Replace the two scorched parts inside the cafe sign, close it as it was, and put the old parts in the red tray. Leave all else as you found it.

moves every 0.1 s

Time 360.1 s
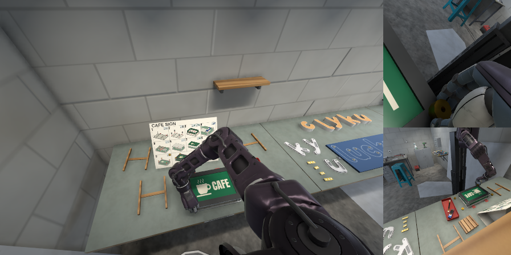C542 R504675305500600500545500411019t512523604i520555605m505554605r492533550l482533545e531582321 E472542

R499499498501558500500
R499500498500557500500t502512497r500501498l500501498
R499500498500558500500
R499500498500558500500e545496492
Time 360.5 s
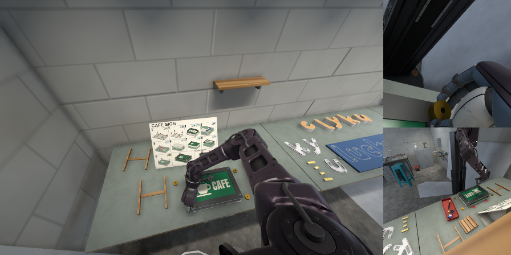C542 R504675305500600500472500404019t512522605i520554605m505553605r492534548l482534543e550582319 E472542

R499500498500557501500
R499500498500558501500i499493499m500496499r500501499l500501500
R499500498500558500500
R497499497500557501500e494481509
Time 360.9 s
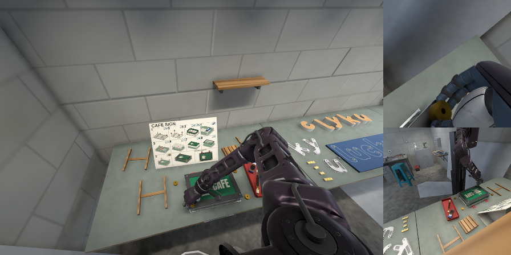C542 R503675305500600500409500458019t511522604i520553606m505553605r492535547l482535543e562578317 E472542

R497499498500557501500e493490506
R498500499500557500500t505515497i499496499m500497499r500501500e510511492
R499500498500557499500e526529478
R500500498500556499500
